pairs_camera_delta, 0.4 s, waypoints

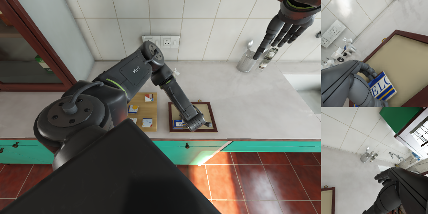R 278 -157 342, 0 57 82, 72 -57 40, 81, tips 13 -10 103, 18 89 104, 3 90 105, -11 90 102, -24 88 86. L 147 75 717, 0 56 83, 0 83 -56, 53, tips 13 -6 105, 20 -71 105, 6 -72 105, -8 -35 51, -18 -34 46. Base. Head 46 55. Camera 659, 0 -57 -82

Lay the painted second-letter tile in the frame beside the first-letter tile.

R: position x=+0 y=+0 z=+0 rotation rx=+0.1 ry=+0.0 rz=+0.0 | L: position x=-1 y=-2 z=-4 rotation rx=-6.8 ry=+0.9 rz=+1.4 grip=+7 thumb thumb_x=+0 thumb_y=+3 thumb_z=+0 index index_x=+0 index_y=-5 index_z=+0 middle middle_x=+0 middle_y=-5 middle_z=+0 ring ring_x=+0 ring_y=+0 ring_z=+2 little little_x=+0 little_y=+0 little_z=+1
